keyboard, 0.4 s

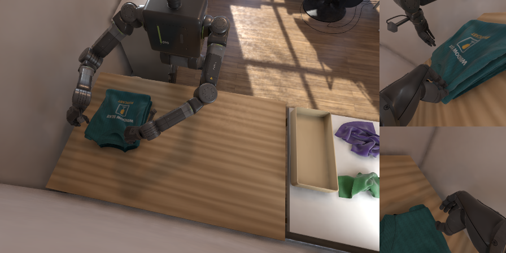R -588 948 440, 4 100 0, -98 4 -22, 32, tips 15 23 124, 21 70 125, 4 70 125, -13 71 122, -28 73 109. L -301 964 368, -12 99 3, 97 12 -20, 0, tips 16 -37 125, 22 -52 126, 5 -52 126, -12 -47 122, -27 -49 109. Base. Camera 1070, -1 92 40, 100 1 0

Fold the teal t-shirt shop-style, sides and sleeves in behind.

R> d6 f7 s12 i1 e7 l2 x1
